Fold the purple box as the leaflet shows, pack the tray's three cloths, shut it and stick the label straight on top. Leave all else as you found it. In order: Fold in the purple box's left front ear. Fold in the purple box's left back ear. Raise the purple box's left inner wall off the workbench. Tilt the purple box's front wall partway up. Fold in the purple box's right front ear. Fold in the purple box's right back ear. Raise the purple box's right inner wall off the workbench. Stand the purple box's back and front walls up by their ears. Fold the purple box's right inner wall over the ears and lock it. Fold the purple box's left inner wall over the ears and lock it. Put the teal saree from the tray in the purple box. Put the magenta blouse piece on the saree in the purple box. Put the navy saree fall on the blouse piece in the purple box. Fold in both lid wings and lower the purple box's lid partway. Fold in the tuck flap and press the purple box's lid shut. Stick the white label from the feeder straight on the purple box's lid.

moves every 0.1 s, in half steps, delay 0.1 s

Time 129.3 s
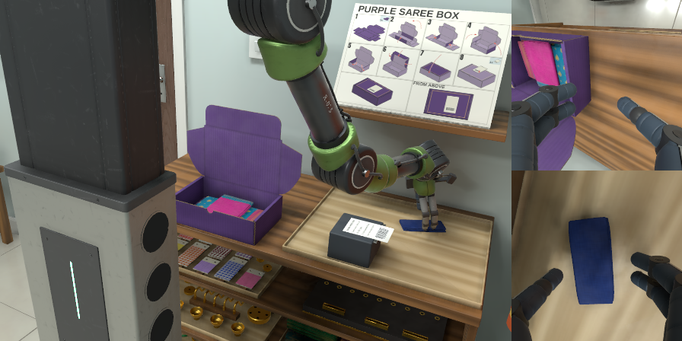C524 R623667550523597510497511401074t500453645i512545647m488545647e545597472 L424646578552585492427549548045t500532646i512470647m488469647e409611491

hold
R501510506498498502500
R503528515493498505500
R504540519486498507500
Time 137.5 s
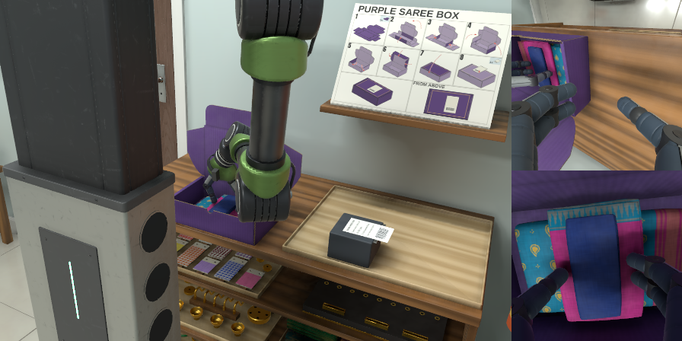C524 R482666561508598515589500455066t500459646i512540647m488546647e505609459 L423646579552585492427549548045t500532646i512470647m488469647e409611491

R503468497e500466500 L500466498e500466500
R502446498m500499500e500450500 L500446498e500450502
R500432498m500496500e500444502 L501432496e499444504
R500430498m500494500e500444502 L501432496e499444504
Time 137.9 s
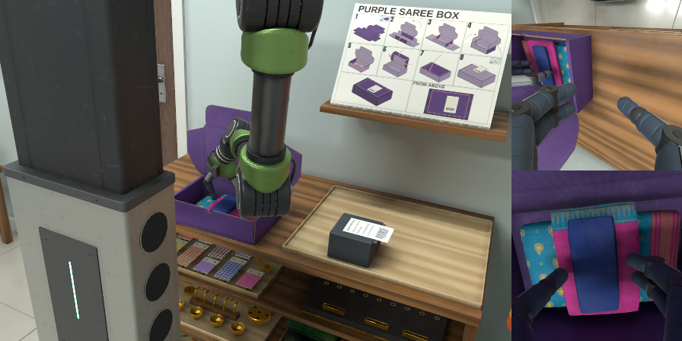C524 R482662561508598515589500455067t500459646i512540647m488546647e505605459 L423641579552585492427549548045t500532646i512470647m488469647e409607491

R500438498m500494500e500444502 L500438498e500444502
R500442498e500444502 L500442498e500444502
R500444498e500444502 L500444498e500444502
R500446498e500444502 L500446498e500444500
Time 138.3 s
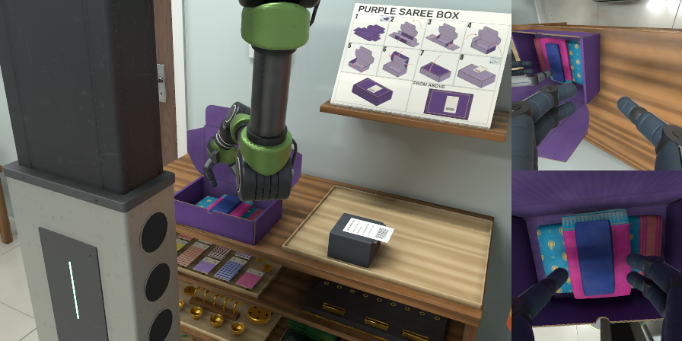C524 R482652561508598516589500455064t500459646i512540647m488540647e505596459 L423631579552585492427549548045t500532646i512470647m488469647e409598491

R500454498e500444502 L500454498e500444498
Re500458502 Le500460498
hold
hold
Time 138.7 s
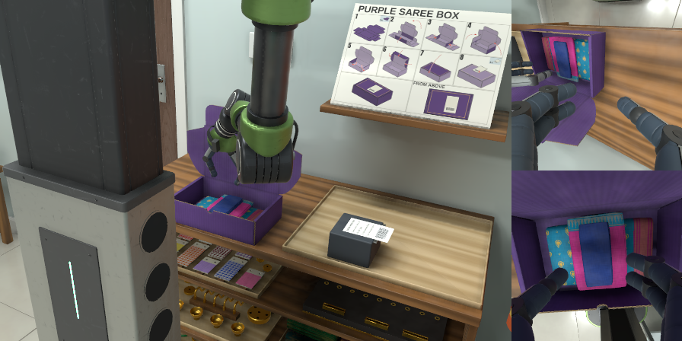C524 R482645561508598516589500455063t500459646i512540647m488540647e505587459 L423624579552585492427549548045t500532646i512470647m488469647e409589491

R500496498
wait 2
L501496496
R515484489500492490500t500505500i500495500m500495500 L507494504496492499500
R541458474501478469500 L524492522488474497500
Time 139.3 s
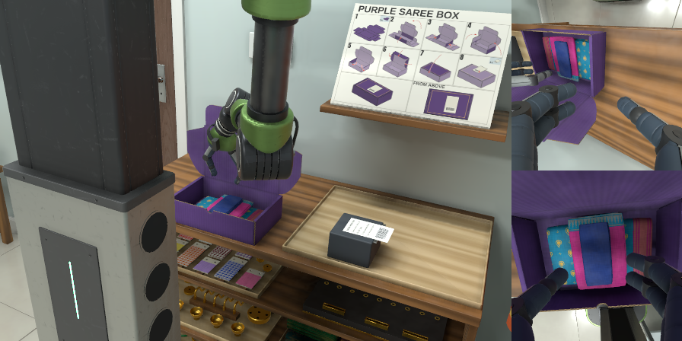C524 R482644561508598516589500455063t500459646i512540647m488540647e505586459 L423623579552585492427549548045t500532646i512470647m488469647e409588491

R570432463501466453500t500505500i500495500m500495500 L538488540483458494500
R588414457500462447500t500505500i500495500m500495500 L546486552482446490500
R601408455497462450500t500505500i500495500m500495500 L546486558481442483500
R607408455495462458500t500503500i500498500m500498500 L542484559483442478500
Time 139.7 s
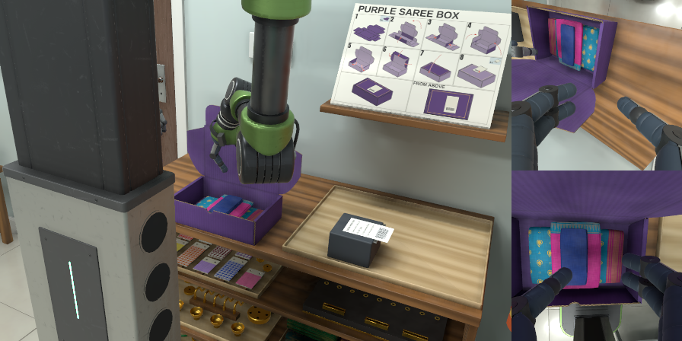C524 R491636557524595519593482468053t500465646i512535647m488535647e505587455 L428622584555583495421554530045t500532646i512470647m488469647e409588497

R615416457494460466500t500511497i500492498m500492498 L538484560483442474500
R622424460494454474500t500504499i500498499m500497499 L532486557482444471500
R630440468494446480500t500499500i500499500m500499500 L529488554480446471500
R638460478499436485500 L527490553476448470500
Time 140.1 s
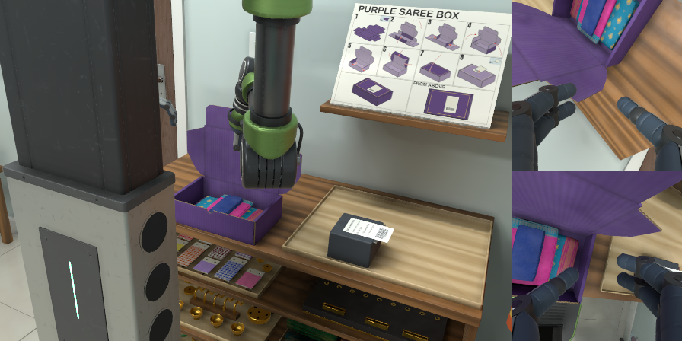C524 R509622550538589524592463490038t500473644i512529646m488528646e507588452 L435620594565575507425566499045t500532646i512470647m488469647e410587506

R641480495504430491500 L527496553474448469500
R639502511514428493500t500499500 L529502554474448469500
R627516527526428494500 L529510554472448471500
R613528542537428492500 L529516552470450470500
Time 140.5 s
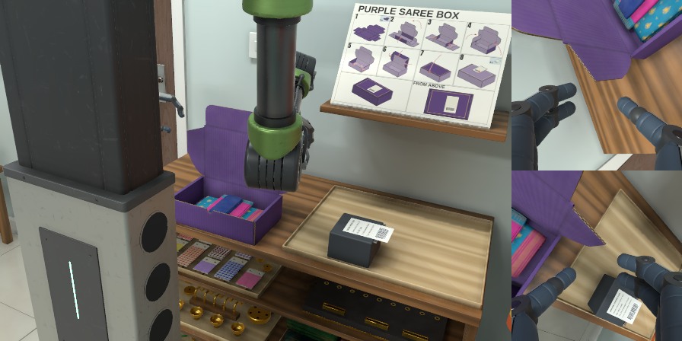C524 R530617549532586539588457522045t500468645i512531646m488530646e510588451 L440619603574565518441575470045t500532646i512470647m488469647e409586514

R590532554547428492500 L529522546468452470500
R561534557552428496500 L530526540468454468500
R532534557555428502500 L528528531464456467500
R505530548557428509500 L528526523462458469500
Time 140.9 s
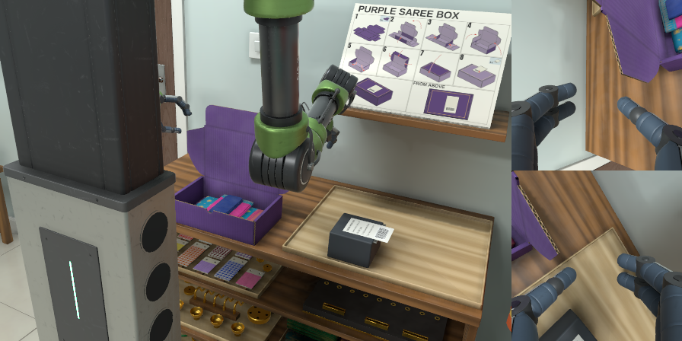C524 R546622558513574566572447544044t500469645i512531646m488530646e513587452 L445622611578557528465575443045t500532646i512470647m488469647e409584520

R494522536551438510500 L524522514465464473500
R492512519535458508500 L515514506477478482500
hold
hold
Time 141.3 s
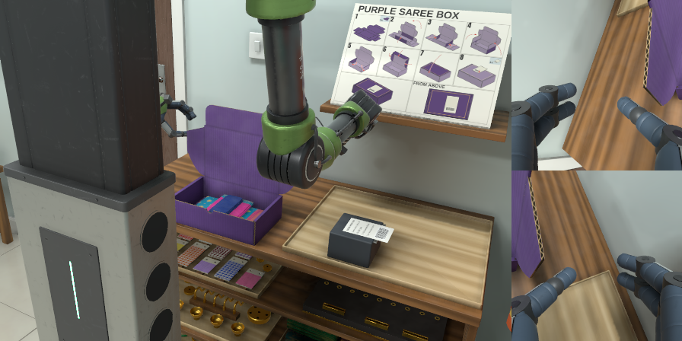C524 R546626565484552584558437551044t500469645i512531646m488530646e517587455 L449626615579551533490565425045t500532646i512470647m488469647e408583523

hold
hold
L500498498500500500500
hold
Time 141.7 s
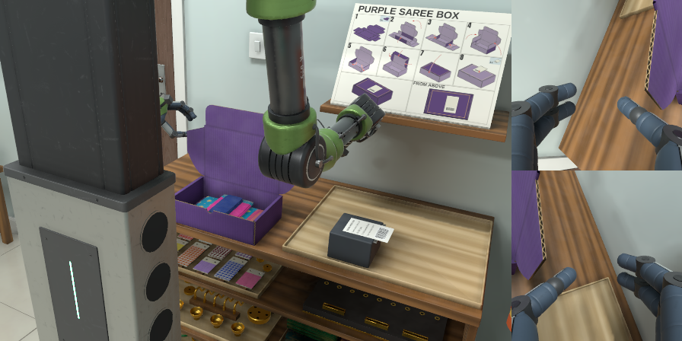C524 R545626565481550585557435551044t500469645i512531646m488530646e518586455 L449626615580550534492564424045t500532646i512470647m488469647e408583523

R492500498 L504498491
R475500494 L508498475
R461502483 L507500459
R456502469500502500500 L502500447
R454500461 L498500438
